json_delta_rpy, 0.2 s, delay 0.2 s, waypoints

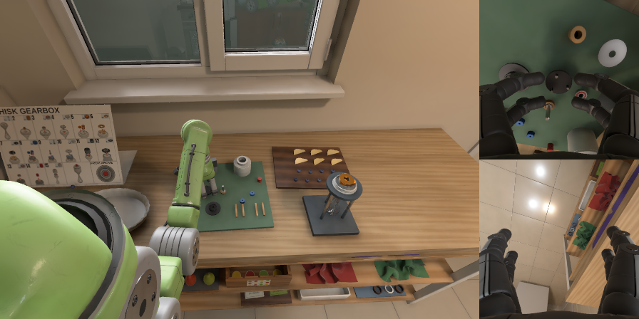R 473 -425 185, 0 0 -100, 64 77 0, 126, tips 18 -74 147, 18 74 147, -18 74 147, -18 -74 147. L 491 381 40, 0 -1 -100, 66 75 0, 35, tips 19 25 130, 18 -26 131, -18 -26 130, -18 25 131. Base. Head 28 46. Camera 105 38 706, 61 33 -72, 47 -88 0

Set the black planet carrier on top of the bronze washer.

{"right": {"position": {"x": 0.2, "y": -0.7, "z": -0.4}, "rotation": {"roll": 0.4, "pitch": 0.0, "yaw": 0.1}}, "left": {"position": {"x": -0.5, "y": -2.3, "z": -12.9}, "thumb": {"thumb_x": 0.0, "thumb_y": 0.1, "thumb_z": 0.0}, "index": {"index_x": 0.0, "index_y": -0.1, "index_z": -0.1}, "middle": {"middle_x": 0.0, "middle_y": -0.1, "middle_z": -0.1}, "ring": {"ring_x": 0.0, "ring_y": 0.5, "ring_z": -0.1}}, "base": {"forward": 0.6, "left": -0.5, "turn_left": 0.0}, "head": {"pan": -0.2, "tilt": 0.0}}
